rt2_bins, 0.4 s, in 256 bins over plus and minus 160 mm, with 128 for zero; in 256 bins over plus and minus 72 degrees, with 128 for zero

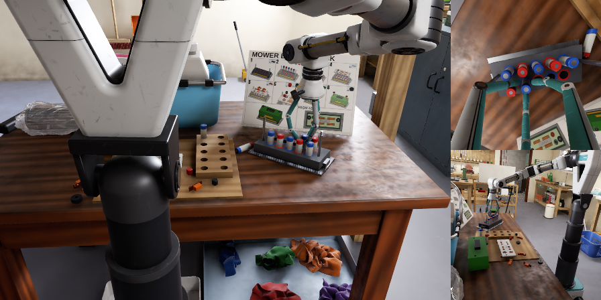R 608 -382 75, 2 0 -100, 96 28 2, 30, tips 0 -21 199, 18 11 199, -19 11 200. Base. Camera -447 -154 596, 88 2 -47, 3 -100 0

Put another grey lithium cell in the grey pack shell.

0 128 128 143 128 128 128 210 128 128 128 128 128 128 128 128 128 128 128 128
